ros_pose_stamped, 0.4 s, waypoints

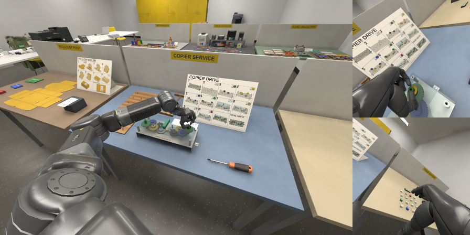R 407 -411 222, 42 2 -91, 91 5 42, 96, tips 15 -12 123, 21 106 124, 4 106 125, -13 107 122, -28 104 102. L 524 316 104, -3 -14 -99, -99 16 0, 6, tips 18 -32 103, 19 -62 105, 7 -44 69, -9 -40 61, -21 -40 55. Base. Head 37 38. Camera 79 52 596, 61 47 -64, 60 -80 -2
right_pose: {position: {x: 0.4073, y: -0.4114, z: 0.2222}, orientation: {x: 0.673, y: 0.708, z: 0.155, w: 0.148}}
right_gripper: {position: 0.0960}
right_thumb: {thumb_x: 0.0150, thumb_y: -0.0121, thumb_z: 0.1231}
right_index: {index_x: 0.0211, index_y: 0.1057, index_z: 0.1242}
right_middle: {middle_x: 0.0040, middle_y: 0.1063, middle_z: 0.1253}
right_ring: {ring_x: -0.0125, ring_y: 0.1067, ring_z: 0.1216}
right_little: {little_x: -0.0282, little_y: 0.1044, little_z: 0.1022}
left_pose: {position: {x: 0.5240, y: 0.3163, z: 0.1038}, orientation: {x: 0.646, y: -0.760, z: 0.043, w: 0.054}}
left_gripper: {position: 0.0057}
left_thumb: {thumb_x: 0.0182, thumb_y: -0.0323, thumb_z: 0.1026}
left_index: {index_x: 0.0188, index_y: -0.0623, index_z: 0.1052}
left_middle: {middle_x: 0.0067, middle_y: -0.0436, middle_z: 0.0688}
left_ring: {ring_x: -0.0094, ring_y: -0.0399, ring_z: 0.0610}
left_little: {little_x: -0.0212, little_y: -0.0396, little_z: 0.0551}
base: {forward: 0.0000, left: 0.0000, turn_left: 0.000}
head: {pan: 0.645, tilt: 0.662}

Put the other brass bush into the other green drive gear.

right_pose: {position: {x: 0.4054, y: -0.4118, z: 0.2223}, orientation: {x: 0.673, y: 0.707, z: 0.156, w: 0.149}}
right_thumb: {thumb_x: 0.0149, thumb_y: -0.0120, thumb_z: 0.1231}
right_ring: {ring_x: -0.0126, ring_y: 0.1067, ring_z: 0.1216}
left_pose: {position: {x: 0.5233, y: 0.3155, z: 0.1172}, orientation: {x: 0.646, y: -0.760, z: 0.044, w: 0.053}}
left_gripper: {position: 0.0106}
left_thumb: {thumb_x: 0.0176, thumb_y: -0.0286, thumb_z: 0.1049}
left_index: {index_x: 0.0179, index_y: -0.0656, index_z: 0.1067}
left_middle: {middle_x: 0.0067, middle_y: -0.0436, middle_z: 0.0724}
left_ring: {ring_x: -0.0094, ring_y: -0.0399, ring_z: 0.0637}
left_little: {little_x: -0.0211, little_y: -0.0391, little_z: 0.0573}
base: {forward: 0.0001, left: 0.0000, turn_left: 0.000}
